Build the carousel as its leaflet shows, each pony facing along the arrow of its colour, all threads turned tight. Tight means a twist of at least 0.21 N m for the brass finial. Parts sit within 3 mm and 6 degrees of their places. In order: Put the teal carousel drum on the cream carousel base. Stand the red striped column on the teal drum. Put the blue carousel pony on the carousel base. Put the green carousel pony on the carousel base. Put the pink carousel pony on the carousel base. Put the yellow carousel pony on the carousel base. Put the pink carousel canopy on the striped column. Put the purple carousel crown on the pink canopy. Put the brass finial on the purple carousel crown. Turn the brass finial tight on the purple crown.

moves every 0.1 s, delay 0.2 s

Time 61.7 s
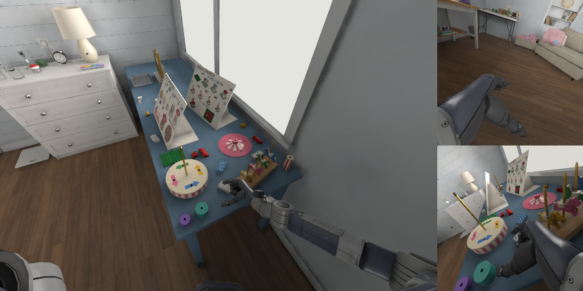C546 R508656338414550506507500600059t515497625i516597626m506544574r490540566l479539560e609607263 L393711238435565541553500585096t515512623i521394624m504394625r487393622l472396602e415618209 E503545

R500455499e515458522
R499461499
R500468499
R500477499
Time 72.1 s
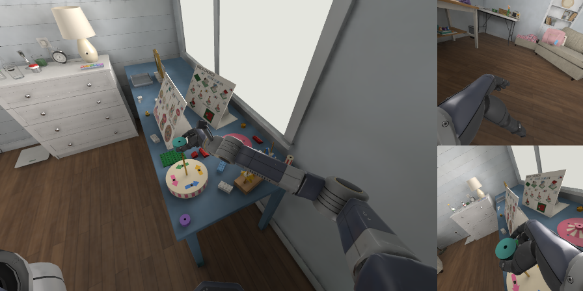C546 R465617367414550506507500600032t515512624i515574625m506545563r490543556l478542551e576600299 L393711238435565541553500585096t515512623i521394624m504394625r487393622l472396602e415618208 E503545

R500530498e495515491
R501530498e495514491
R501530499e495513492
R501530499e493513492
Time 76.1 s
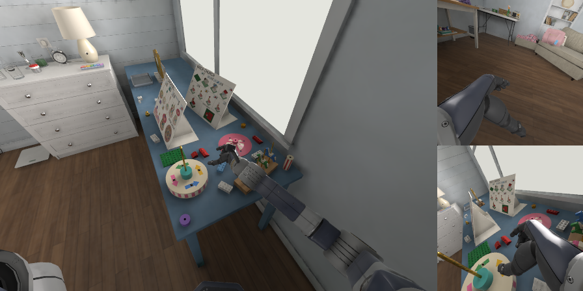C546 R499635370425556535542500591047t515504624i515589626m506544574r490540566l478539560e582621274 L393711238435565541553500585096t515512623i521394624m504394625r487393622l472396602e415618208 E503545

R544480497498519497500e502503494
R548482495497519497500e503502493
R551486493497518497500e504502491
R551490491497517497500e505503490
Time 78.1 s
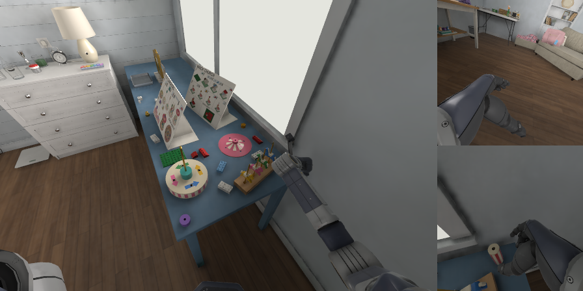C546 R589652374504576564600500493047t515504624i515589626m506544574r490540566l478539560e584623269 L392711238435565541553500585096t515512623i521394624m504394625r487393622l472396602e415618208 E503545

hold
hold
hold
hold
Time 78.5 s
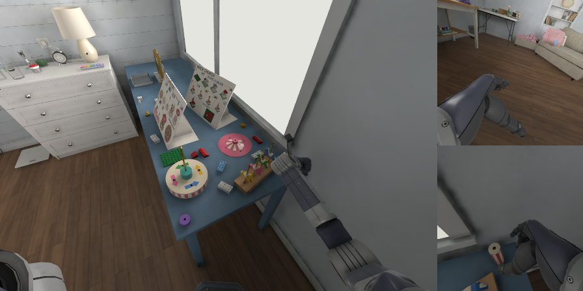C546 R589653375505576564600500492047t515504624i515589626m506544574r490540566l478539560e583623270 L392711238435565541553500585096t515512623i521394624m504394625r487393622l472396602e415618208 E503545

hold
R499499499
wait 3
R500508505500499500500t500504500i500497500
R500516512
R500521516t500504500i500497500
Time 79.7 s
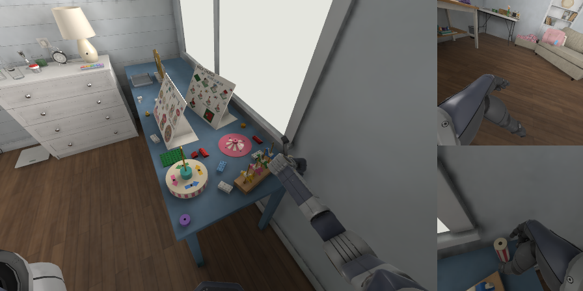C546 R588661381504577564600500493041t515509624i515586626m506544574r490540566l478539560e581621275 L392711238435565541553500585096t515512623i521394624m504394625r487393622l472396602e415618208 E503545

R500501500t500503500i500496500
Rt500503500i500496500
Rt500503500i500495500
Rt500504500i500495500
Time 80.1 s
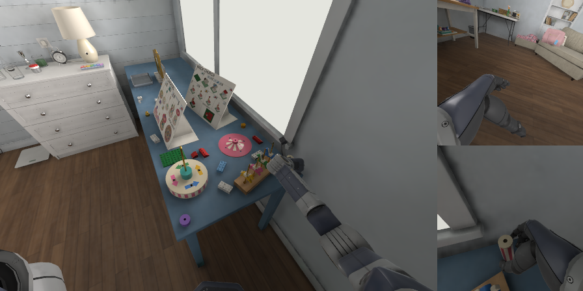C546 R589665384504576564600500493034t515513624i515581626m506544574r490540566l478539560e580620278 L392711238435565541553500585096t515512623i521394624m504394625r487393622l472396602e415618208 E503545

Ri500494500
Rt500504500i500494500
Rt500504500i500493500
Rt500504500i500493500
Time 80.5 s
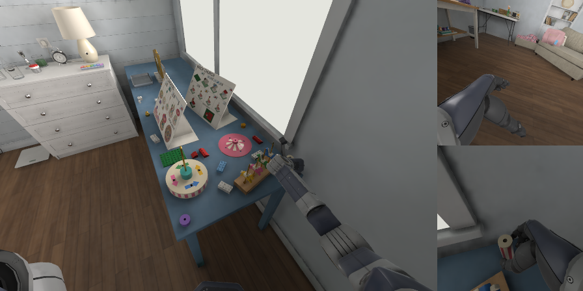C546 R589665384504576564600500493027t514517624i515575626m506544574r490540566l478539560e580620278 L392711238435565541553500585096t515512623i521394624m504394625r487393622l472396602e415618208 E503545

Rt500504500i500493500
Rt500505500i500493500
Rt500505500i500493500
Rt500502500i500497499
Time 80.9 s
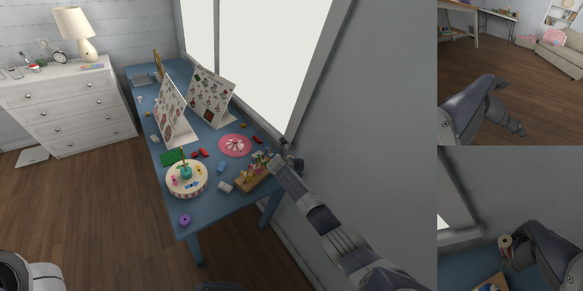C546 R589665384504576564600500493020t515521624i515568626m506544574r490540566l478539560e580620278 L392711238435565541553500585096t515512623i521394624m504394625r487393622l472396602e415618208 E503545

Rt501505499i501492498l500500499
Rt501511497i502488496m500500497r500500497l500500497
Rt501516496i502485495l501500497
Rm500500497r500500497
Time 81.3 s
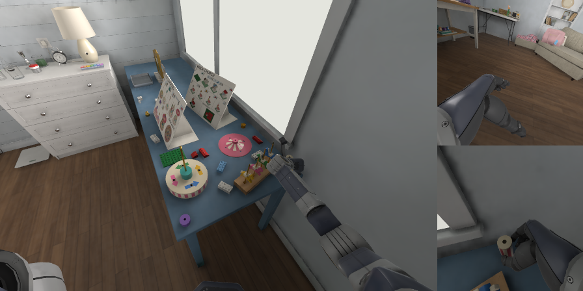C546 R589665384504577564600500493016t515522625i515564626m506544574r490540566l478539559e580620278 L392711238435565541553500585096t515512623i521394624m504394625r487393622l472396602e415618208 E503545

Rt501516496i502485495m500500497r500500497l501501498
R500497499m500500497l501501498
R500489499m500500497r500500497l500500498
R499478499t501515497m500500497r500500497l500500498e506497501
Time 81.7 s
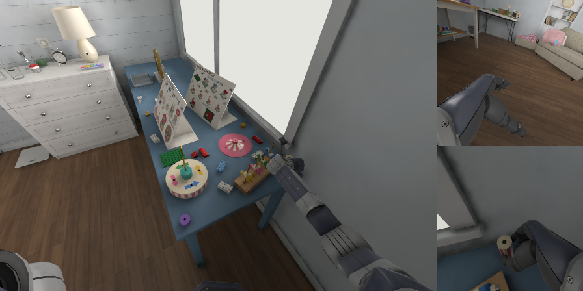C546 R589665384504577564600500493015t515523624i515563625m506544570r490540562l479540556e580620278 L392711238435565541553500585096t515512623i521394624m504394625r487393622l472396602e415618208 E503545

R495466497500498500500e509497499
R490459493500496500500m500500497r500501497l500501498e508498497
R484454489500495500500e507500495
R478454486500493500500t501516496m500500497l500501498e505500495
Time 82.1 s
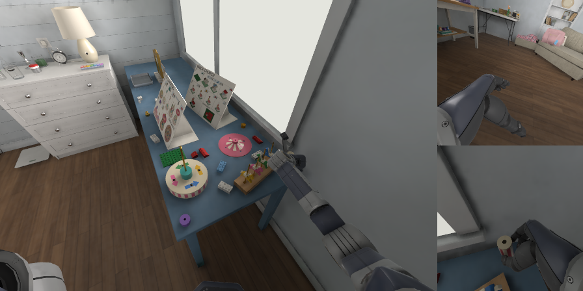C546 R587654383503577564600500495016t515523624i515563625m506544567r490540559l479540553e583619277 L392711238435565541553500585096t515512623i521394624m504394625r487393622l472396602e415618208 E503545

R473456483500491500500e504501496
R470458482500490500500m500501498r499501499l500501499e503500497
R467462481500489500500e502499500
R464464482500488501500
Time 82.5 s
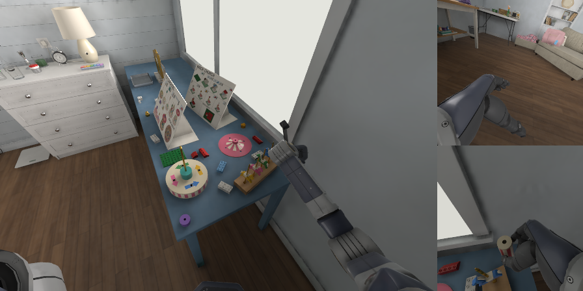C546 R577635377496577564600500507015t515523624i515563625m506544563r490541557l478541551e585619275 L392711238435565541553500585096t515512623i521394624m504394625r487393622l472396602e415618208 E503545

R461468484500487501500r500502499
R457471487500486500500
R453475489500484500500e496493513
R451480492500483500500e495491515
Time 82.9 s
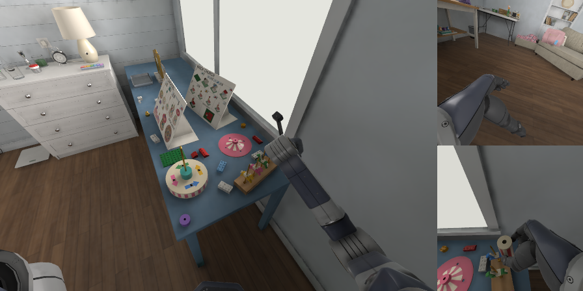C546 R560620369484577562597501525016t514523624i515563625m506545563r490543556l478542551e584618278 L392711238435565541553500585096t515512623i521394624m504394625r487393622l472396602e415618208 E503545

R450485495500484500500e492492516
R449489497500483501500e489492516
R448492499500483501500e488492516
R447494501500483500500e486491516
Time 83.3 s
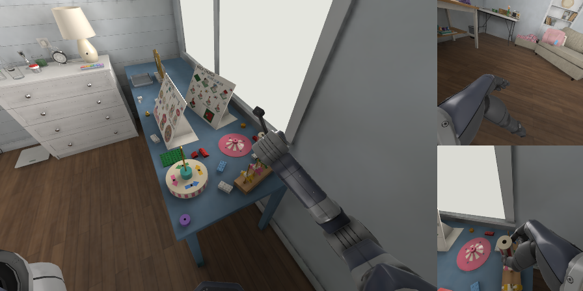C546 R538612366469577556588500547016t514523624i515563625m506545563r490543556l478542551e581614284 L393711238435565541553500585096t515512623i521394624m504394625r487393622l472396602e415618208 E503545

R447494502500482500500e485491516
R448494502500482501500e485490516
R448493502500483501500e484489516
R448491501500482500500e483486517
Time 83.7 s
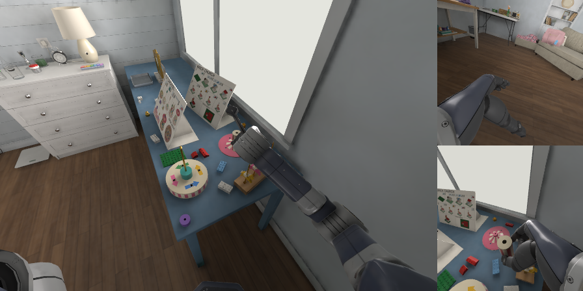C546 R514609367456577546572501569016t514523624i515563625m506545563r490543556l478542551e574610292 L393711238436565541553500585096t515512623i521394624m504394625r487393622l472396602e415618208 E503545

R449488501500482500500e482485517
R450485500500482501500e481483517
R450483500500482501500e479482516
R452484500500483501500e478482514
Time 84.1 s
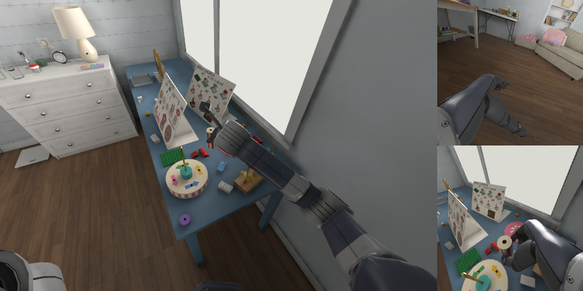C546 R491605367445577532552501586016t514523624i515563625m506545563r490543556l478542551e566603299 L393711238436565541553500585096t515512623i521394624m504394625r487393622l472396602e415618208 E503545

R458490499501485501500e481486510
R467498499501488500500e485491506
R480506499500492500500
R492509499
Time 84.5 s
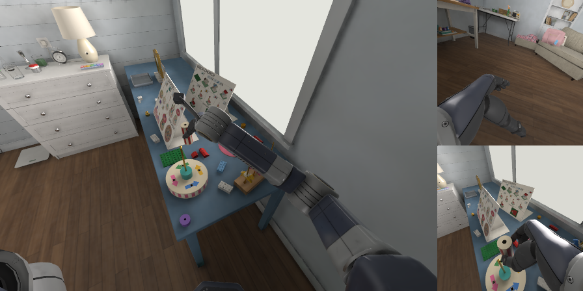C546 R470600367438577518529501596016t514523624i515563625m506545563r490543556l478542551e558597304 L393711238436565541553500585096t515512623i521394624m504394625r487393622l472396602e415618208 E503545

R499507499
hold
hold
hold
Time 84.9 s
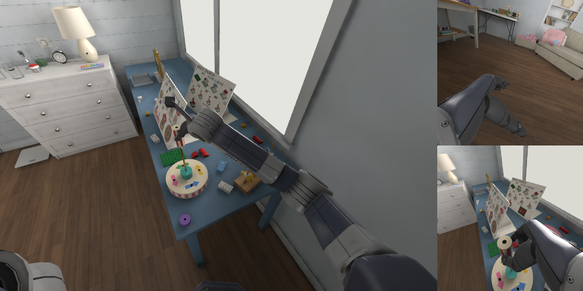C546 R466604367438577515525502597016t514523624i515563625m506545563r490543556l478542551e557598303 L393711238436565541553500585096t515512623i521394624m504394625r487393622l472396602e415618208 E503545

hold
hold
R502499499
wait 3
R500501499500499501500
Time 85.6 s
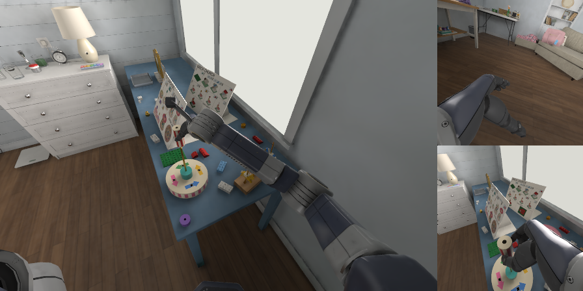C546 R466604367438577515525502597016t514523624i515563625m506545563r490543556l478542551e557598303 L393711238436565541553500585096t515512623i521394624m504394625r487393622l472396602e415618208 E503545

R499502499
R500505499500500501500
R501509498
R501515499
R501519499
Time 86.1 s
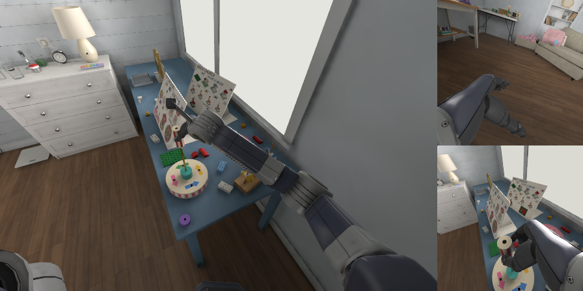C546 R466606367437576514524502597016t514523624i515563625m506545563r490543556l478542551e557600302 L393711238436565541553500585096t515512623i521394624m504394625r487393622l472396602e415618208 E503545

R501524499
R502527499e504510493
R502529499
R501529499
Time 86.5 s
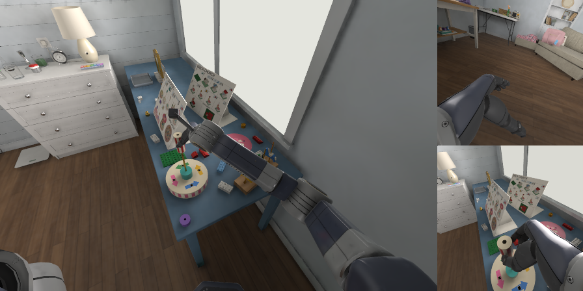C546 R466615367437576514524502597016t514523624i515563625m506545563r490543556l478542551e558604299 L393711238436565541553500585096t515512623i521394624m504394625r487393622l472396602e415618208 E503545

R501529499
R501529498
R501528498
R501528499e501507493
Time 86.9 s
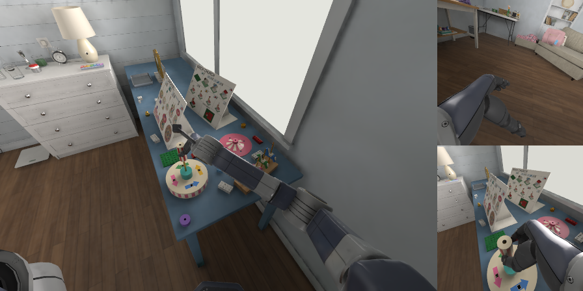C546 R466627367437576514524502597016t514523624i515563625m506545563r490543556l478542551e558609296 L393711238436565541553500585096t515512623i521394624m504394625r487393622l472396602e415618208 E503545

R501527499e501506495
R501524499
R501518499
R501512499
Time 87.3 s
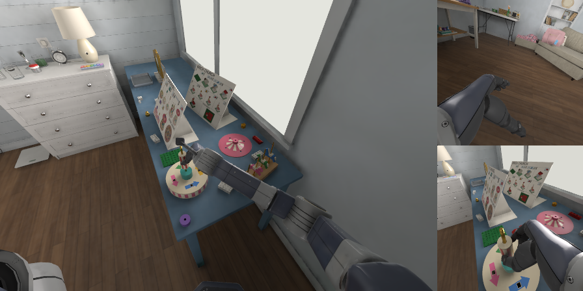C546 R466641367437576514524502597016t515524624i515563625m506545563r490543556l478542551e559613292 L393711238436565541553500585096t515512623i521394624m504394625r487393622l472396602e415618208 E503545

R501506499
hold
hold
Rt502512498i502489497
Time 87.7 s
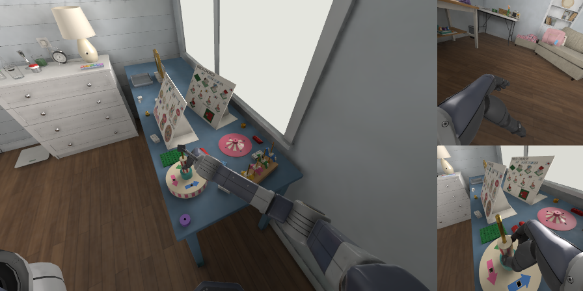C546 R466645367437576514524502597016t515524624i515563625m506545563r490543556l478542551e558614291 L393711238436565541553500585096t515512623i521394624m504394625r487393622l472396602e415618208 E503545

Rt501504499i501496499
Rt500499500i500501500
Rt500498500i500502500
Rt500497500i500503500
Rt500496500i500504500
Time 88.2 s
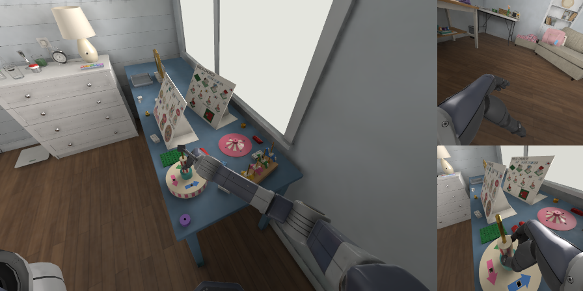C546 R466645367437576514524502597019t515521624i515566626m506545563r490543556l478542551e558614291 L393711238436565541553500585096t515512623i521394624m504394625r487393622l472396602e415618208 E503545

Rt500491500i500513500m500499505r500498504l501498503
R501499499t500494500i500511500m500499506l500499503
Rt500498500m500500506r500498507l501498505
Rm500500506r500500504l500499503
R502498499m500500505r500500504
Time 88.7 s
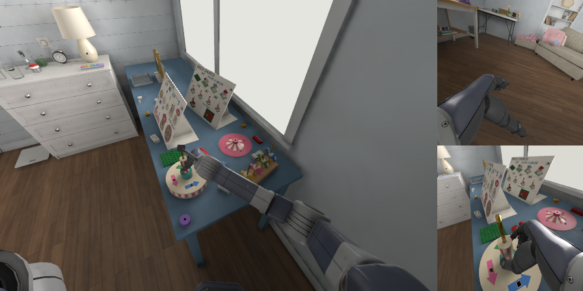C546 R466645367437576514524502597031t515514624i515577626m506544568r490541559l478541554e558614291 L393711238436565541553500585096t515512623i521394624m504394625r487393622l472396602e415618208 E503545

R507491497m500499504r500500502l500500502
R513483496r500500502
R521476495500501500500m500500501r500500502
R530472495500502500500l500500502e521500496
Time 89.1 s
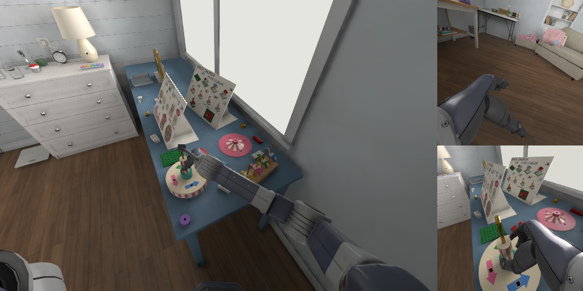C546 R468643366437576514524502597030t515515624i515578626m506544573r490541564l478540557e561615290 L393711238436565541553500585096t515512623i521394624m504394625r487393622l472396602e415618208 E503545

R539474496500504501500r500499501e526502491
R547479497500505502500r500499501l501500501e527506486
R551485498501507502500e526510480
R552489499501508502500e523511477
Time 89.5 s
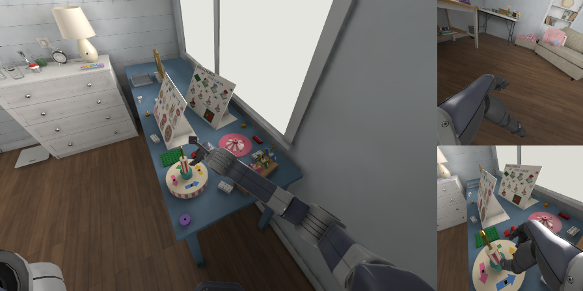C546 R479633365437576517528502596031t515515624i515578626m506544574r490541565l478540559e568616288 L393711238436565541553500585096t515512623i521394624m504394625r487393622l472396602e415618208 E503545

R552493500501509502500e520511476
R553495501501509502500l500499500e518511475
R553495501501509502500e515510474
R553495500501510502500e512509474
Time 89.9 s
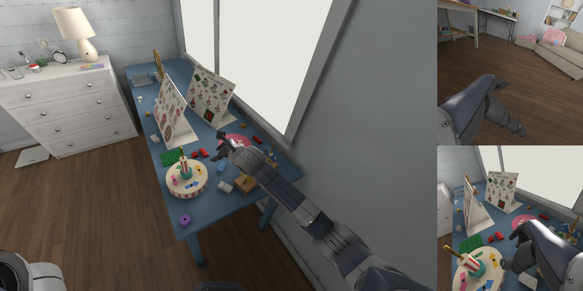C546 R502628365437573525539502592031t515515624i515578626m506544574r490540566l479540559e578620279 L393711238435565541553500585096t515512623i521394624m504394625r487393622l472396602e415618208 E503545

R553496499502510501500e509509474
R553496499502510501500e507508475
R553497499502510502500e505507476
R552499499502510502500e503507477
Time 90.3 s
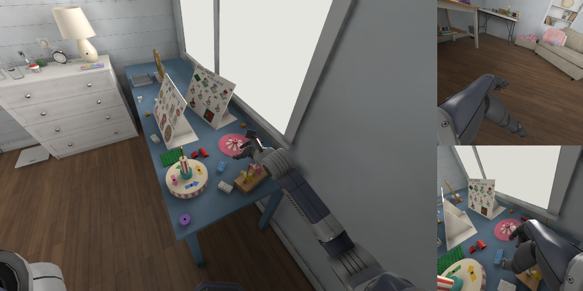C546 R528626366440571537553501585031t515515624i515578626m506544574r490540566l479539559e584625264 L392711238435565541553500585096t515512623i521394624m504394625r487393622l472396602e415618208 E503545

R552503500502510502500e501506478
R552507502502509502500e501505480
R551512503501507501500e501504483
R550516504501507501500e501503486
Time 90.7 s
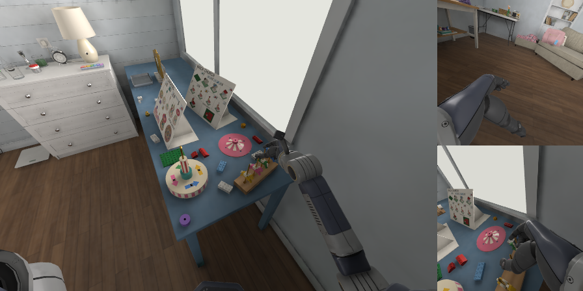C546 R551626367444568548565501576031t515515624i515578626m506544574r490540566l479539559e585628254 L392711238435565541553500585096t515512623i521394624m504394625r487393622l472396602e415618208 E503545

R546520508502507501500e501501490
R540524511502506501500e502500495
R526526514502505501500e501499501
R511525516
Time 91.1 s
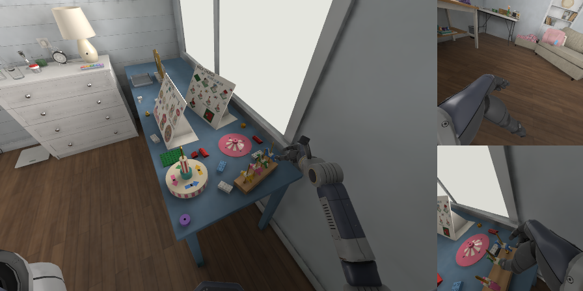C546 R570633370447566554572500570031t515515624i515578626m506544574r490540566l479539559e586629250 L392711238435565541553500585096t515512623i521394624m504394625r487393622l472396602e415618209 E503545

R500519513
R496512508500501500500
R497505503
hold
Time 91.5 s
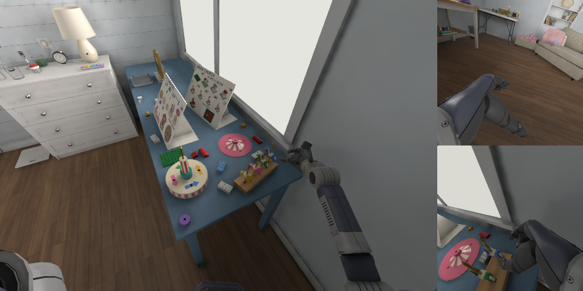C546 R576644377449564557575500566031t515515624i515578626m506544574r490540566l479539559e586628253 L392711238435565541553500585096t515512623i521394624m504394625r487393622l472396602e415618208 E503545

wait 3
R499500499
hold
R499499499
hold
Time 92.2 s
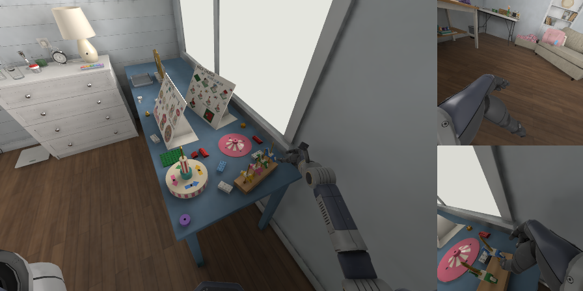C546 R576645377449564557575500566031t515515624i515578626m506544574r490540566l479539559e586628253 L392711238435565541553500585096t515512623i521394624m504394625r487393622l472396602e415618208 E503545

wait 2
Re505498500
R500499500e513494500
Re518490500
Re520489500
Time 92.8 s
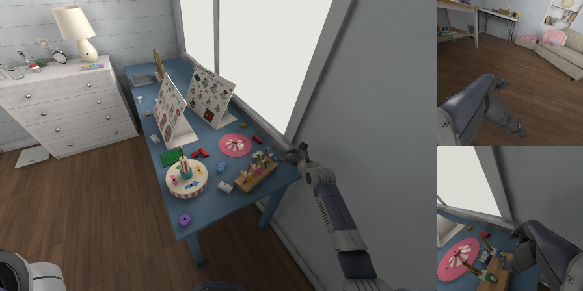C546 R575645377449564557575500566031t515515624i515578626m506544574r490540566l479539559e588627253 L392711238435565541553500585096t515512623i521394624m504394625r487393622l472396602e415618208 E503545

Re521488501
Re519488501
R500499499
hold
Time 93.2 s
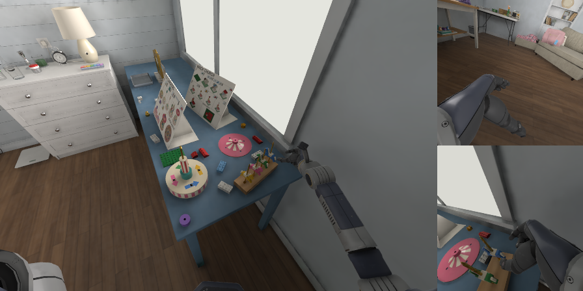C546 R575645377450564558575500566031t515515624i515578626m506544574r490540566l479539559e595623253 L392711238435565541553500585096t515512623i521394624m504394625r487393622l472396602e415618208 E503545

hold
R499501499t500501500i500499500
R495507504t500505500i500494500
R490513510
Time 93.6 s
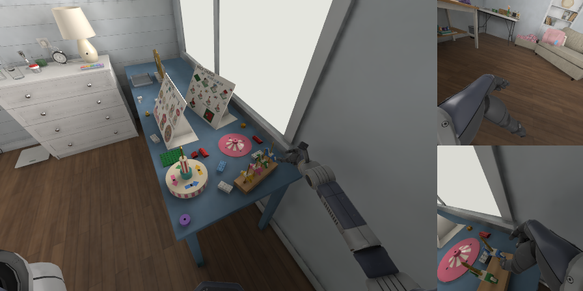C546 R575645377449564557575500566030t515516624i515578626m506544574r490540566l479539559e597622254 L392711238435565541553500585096t515512623i521394624m504394625r487393622l472396602e415618208 E503545

R486517514t500505500i500494500
R486519514501499500500t500504500i500494500
R489516511t500504500i500494500e494499513
R493511508t500504500i500494500
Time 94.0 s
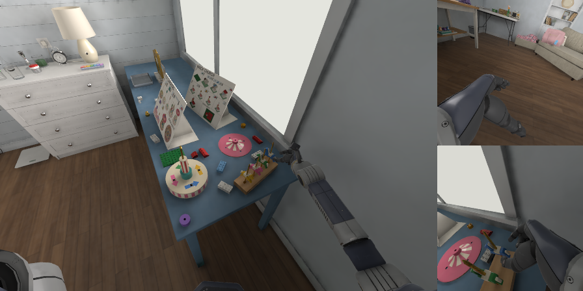C546 R571651382449564557575500566022t515521624i515572626m506544574r490540566l479539559e594622258 L392711238435565541553500585096t515512623i521394624m504394625r487393622l472396602e415618208 E503545

R496505504t500504500i500494500
Rt500504500i500494500
Rt500504500i500493500
Rt500505500i500493500
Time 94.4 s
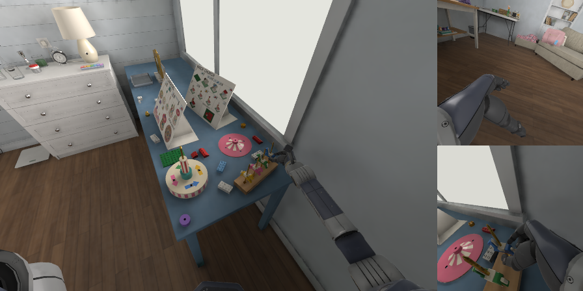C546 R568656386449564557575500567014t515525624i515565626m506544574r490540566l479539559e592622262 L392711238435565541553500585096t515512623i521394624m504394625r487393622l472396602e415618208 E503545

Rt500505500i501493500
Rt500505500i501493500
Rt500502499i501495498
Rt500507498i501491496m500500499r500500498l500501499
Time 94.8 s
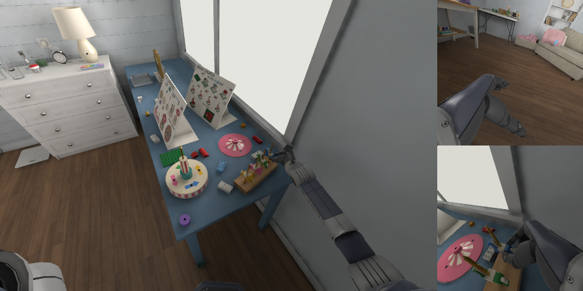C546 R568656386449564557575500567006t515529625i516558627m506544574r490540566l479539559e592622262 L392711238435565541553500585096t515512623i521394624m504394625r487393622l472396602e415618208 E503545

Rt501512496i502488494m500500497r500500497l501500497
Rt501515496i502488495
Ri502488496m500500497r500500497l501501497
Ri502487496m500500497r500500497l501500497
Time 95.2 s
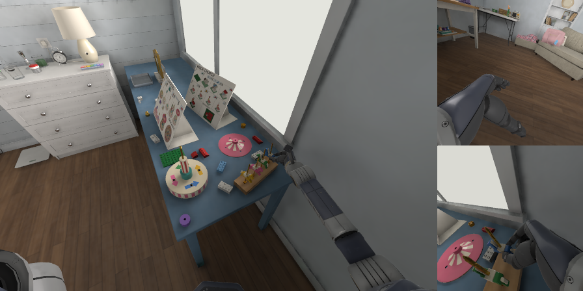C546 R568656385449564557575500567005t515530624i516556625m506544572r490540564l479539557e592622262 L392711238435565541553500585096t515512623i521394624m504394625r487393622l472396602e415618208 E503545

Rt502513496m500500497l500500498
Rm500500497r500500497l500500498
R500497499
R500489499m500500497r500501497l500501498
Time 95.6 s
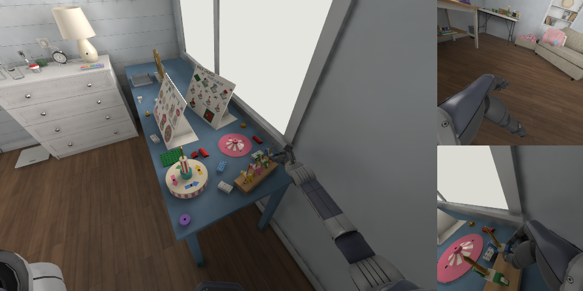C546 R568656386449564557575500567005t515531624i516556626m506544568r490540560l479539554e592622262 L392711238435565541553500585096t515512623i521394624m504394625r487393622l472396602e415618208 E503545

R500478499
R500466499
R499458498500501500500m500500497r499501498l500501499e512490505
R498451494500502500500e511490505
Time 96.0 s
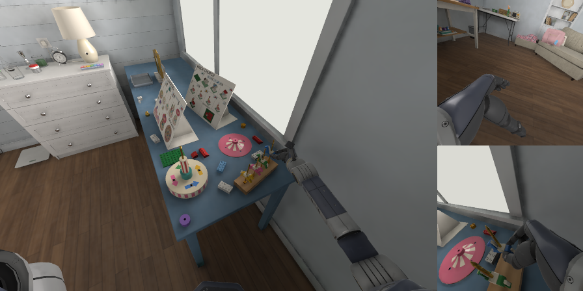C546 R568647385449564558575500566005t515531624i516556626m507544566r490541558l479540552e594621262 L392711238435565541553500585096t515512623i521394624m504394625r487393622l472396602e415618208 E503545

R496449489500504500500e508493504
R493449482500507501500m500501499r500502499l500501499e502497503
R490452476500510501500e498500503
R489454474500511502500e497499506
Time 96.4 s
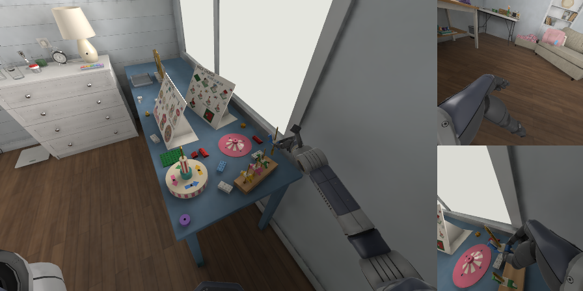C546 R567628382452564560578500563005t515531624i516556626m507544563r490541556l478541551e597618263 L392711238435565541553500585096t515512623i521394624m504394625r487393622l472396602e415618208 E503545

R490457474500511502500e498497511
R491462478501509501500e499494514
R493470483501507501500e499493514
R496483490500504501500
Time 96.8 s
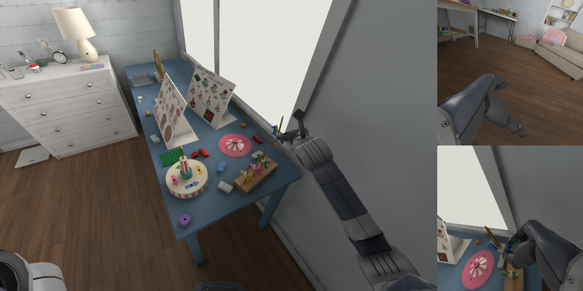C546 R563609372460563567587502549005t515531624i516556626m507545563r490543556l478542551e596617266 L393711238435565541553500585096t515512623i521394624m504394625r487393622l472396602e415618209 E503545

hold
hold
R500500499
B500501500
